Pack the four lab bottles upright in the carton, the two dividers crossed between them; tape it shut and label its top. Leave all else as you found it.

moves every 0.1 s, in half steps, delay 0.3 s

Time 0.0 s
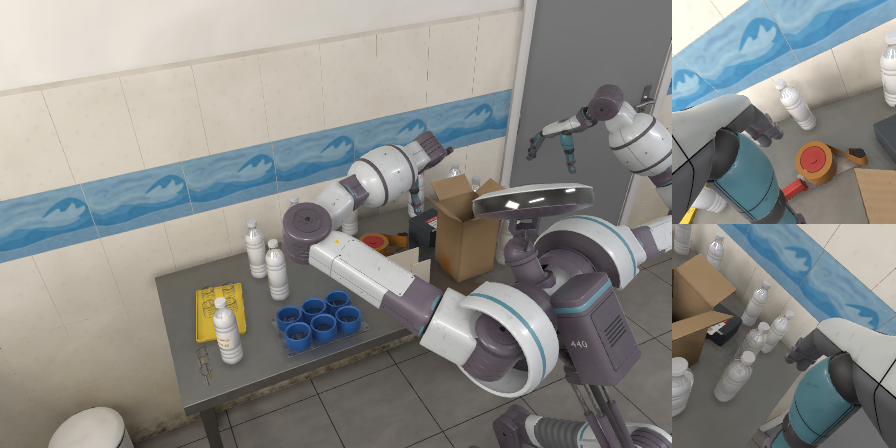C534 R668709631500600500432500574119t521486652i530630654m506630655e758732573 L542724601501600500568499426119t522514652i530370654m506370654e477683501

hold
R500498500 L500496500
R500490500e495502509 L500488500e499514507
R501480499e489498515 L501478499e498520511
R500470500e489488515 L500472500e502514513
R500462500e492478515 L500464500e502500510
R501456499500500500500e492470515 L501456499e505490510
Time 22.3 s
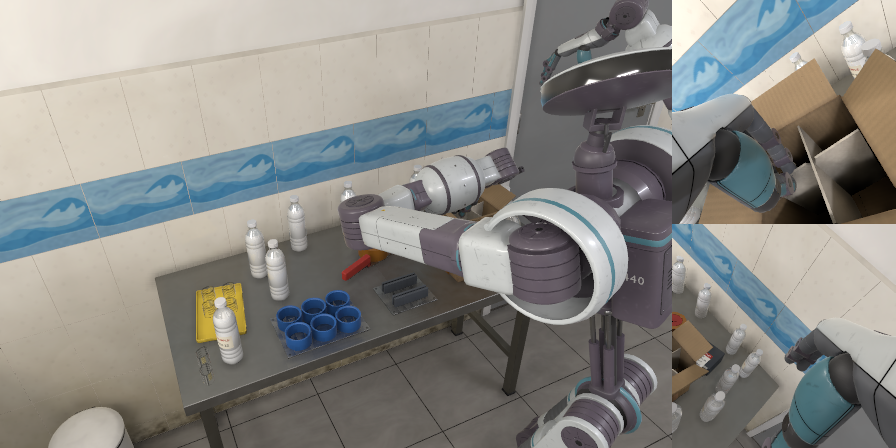C534 R668645631500600501432500573119t521486652i530630654m506630655e752677582 L589739601488599502555508417000t522453652i531436654m505436654e513689516

L500534500
L499530499
L499518499
hold
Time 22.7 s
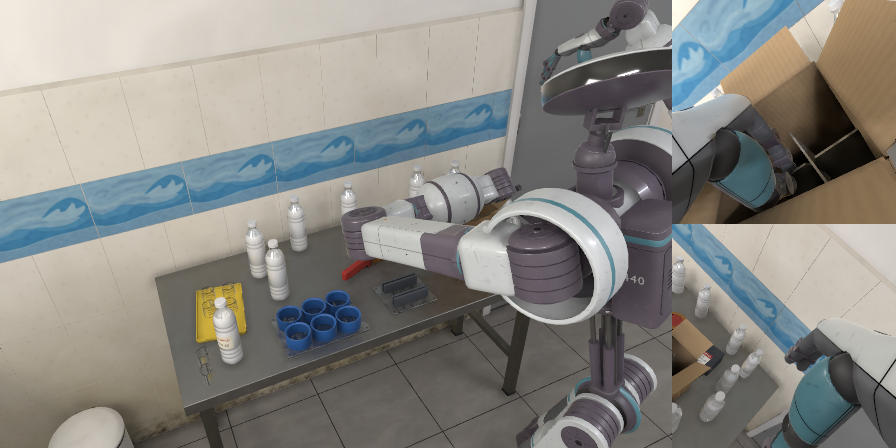C534 R668646631500600501432500573119t521486652i530630654m506630655e752677582 L590750601488599502555509417000t522453652i531436654m505436654e513694515

hold
hold
Lt503482494i498513495m501506497
Lt500501500i500501500m500501500
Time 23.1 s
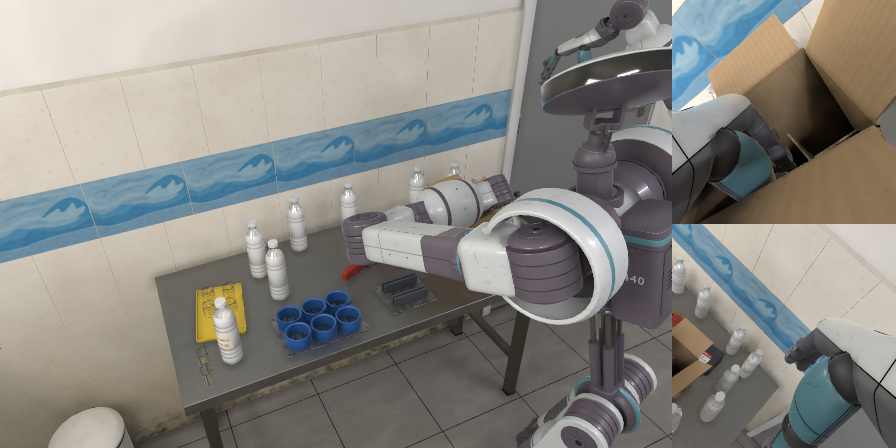C534 R668646631500600501432500573119t521486652i530630654m506630655e752677582 L590755600488599503555509417000t522453652i531436654m505436654e514696514

Li501500500m500499500
Li501499500
Lt500499499i500499499m500499499
Lt500500499i500499499m500498499
Lt500504500i500495499m500494500
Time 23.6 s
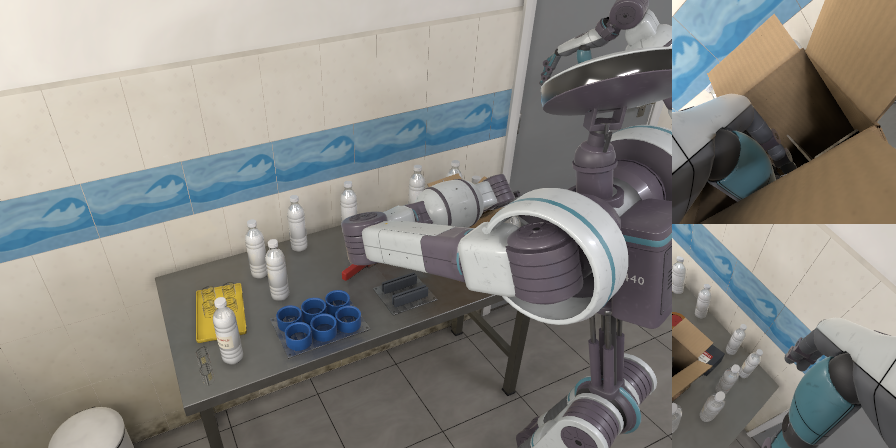C534 R668646631500600501432500573119t521486652i530630654m506630655e752677582 L590755600488599503555509417000t522456653i531435655m505435654e514696514

Lt500507501i500489500m500489501
Li499491500m501491501
Lt500503501i499495501m501496501
L500496500
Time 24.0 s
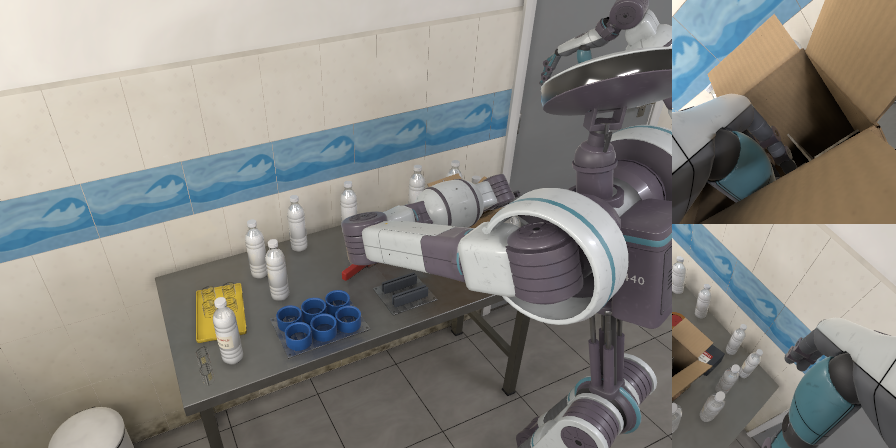C534 R668646631500600501432500573119t521486652i530630654m506630655e752677582 L590755600488599503555509417006t522457652i531432654m505430653e514696514

L500488500
L500472500t500499500
L500452500t500498500e495472509
L500428500e494458513
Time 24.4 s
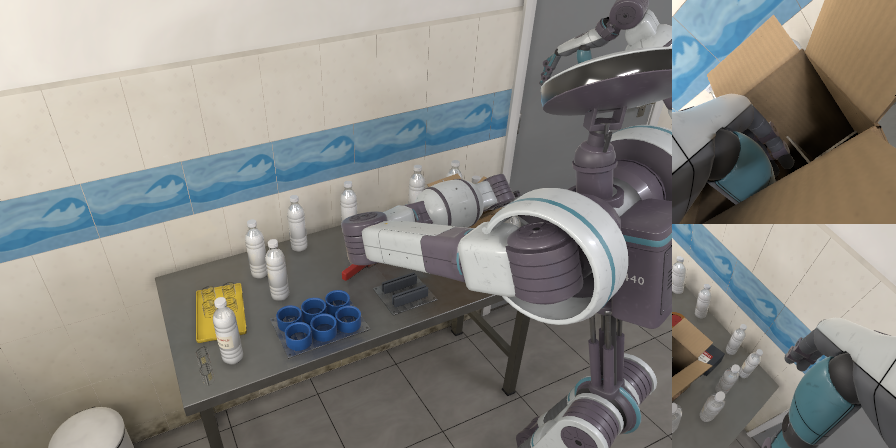C534 R668646631500600501432500573119t521486652i530630654m506630655e752677582 L590754600488599503555509417017t522462653i530424655m506424655e514696514

L500402500e494450516
L501386499e494444516
L501382499e497442519
L501382499e499440518
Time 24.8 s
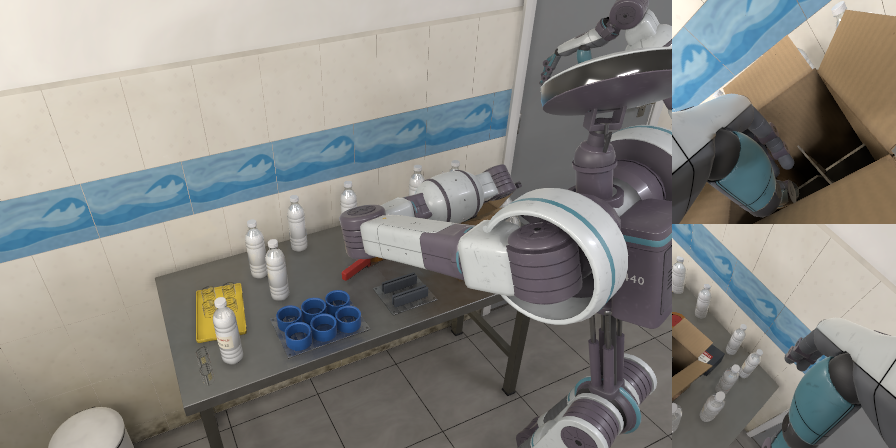C534 R668646631500600501432500573119t521486652i530630654m506630655e752677582 L590742600488599503555509417016t522460653i530424655m506424655e512688516

L500384500e501440517
L500406500
L500454500
hold
